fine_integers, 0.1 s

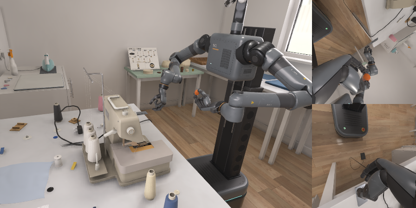R 468 -173 785, 66 -34 -67, -31 69 -65, 30, tips 17 22 124, 26 69 125, 6 68 125, -13 40 66. L 363 165 985, 15 -82 56, 0 56 83, 6, tips 17 -31 123, 25 -63 125, 6 -45 64, -14 -43 56. Base. Camera 937 974 1312, -36 -85 -38, -93 37 6
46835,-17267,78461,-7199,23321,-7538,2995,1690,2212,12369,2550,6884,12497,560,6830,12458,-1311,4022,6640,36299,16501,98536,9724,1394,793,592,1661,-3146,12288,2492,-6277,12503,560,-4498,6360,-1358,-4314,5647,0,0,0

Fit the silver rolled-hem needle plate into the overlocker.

45650,-17322,77479,-8735,20826,-8824,2646,1690,2512,12269,2550,6484,12397,560,6530,12358,-1312,4028,6691,36278,16488,98543,9724,1383,802,0,1962,-4273,11976,2394,-4993,12095,560,-4505,6360,-1350,-4322,5649,3,-1,-2
